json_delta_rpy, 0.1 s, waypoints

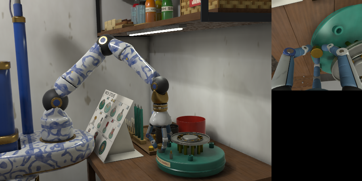R 441 -276 90, 0 -1 -100, 77 -63 1, 32, tips 0 -24 146, 21 12 146, -20 13 146. Base. Camera -107 -1376 500, 37 92 -14, 93 -38 -3

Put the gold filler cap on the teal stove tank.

{"arm": {"position": {"x": 0.2, "y": 0.0, "z": 8.5}, "grip": 0.24, "thumb": {"thumb_x": 0.0, "thumb_y": -0.9, "thumb_z": 0.0}, "index": {"index_x": 0.2, "index_y": -0.3, "index_z": -0.1}, "middle": {"middle_x": -0.3, "middle_y": -0.3, "middle_z": -0.1}}, "base": {"forward": 0.3, "left": 0.5, "turn_left": 0.0}}
